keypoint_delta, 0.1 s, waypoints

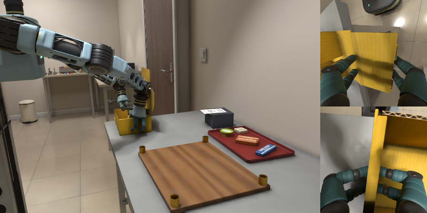R -138 394 1102, -23 97 -10, -39 0 92, 3, tips 19 -11 108, 19 9 107, -19 4 107, -19 -17 107. L -226 404 1440, 22 81 -55, -16 59 79, 75, tips 19 45 131, 19 -46 131, -19 -46 131, -19 45 131. Base. Camera 401, -1 24 97, 100 4 0

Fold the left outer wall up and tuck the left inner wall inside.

R499503500498500504501499496t500508496i500494498m500498499r500506495 L504446483499503509501502499t500501500i500500500m500499500r500499500 B500500500
